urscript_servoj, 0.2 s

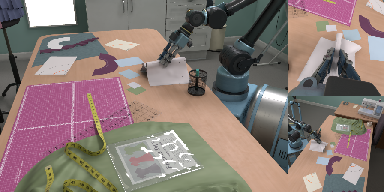R joints -40 -30 117 8 53 -13, 540 279 88, 38 48 -79, 78 -63 -1, 19. Camera -61 1404 614, 47 -73 -50, -84 -54 0
servoj([-0.7067, -0.5272, 2.0337, 0.1407, 0.9199, -0.2341])
rq_move(215)

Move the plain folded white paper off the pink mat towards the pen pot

servoj([-0.7064, -0.4718, 2.1406, 0.1385, 0.9256, -0.2328])
rq_move(217)
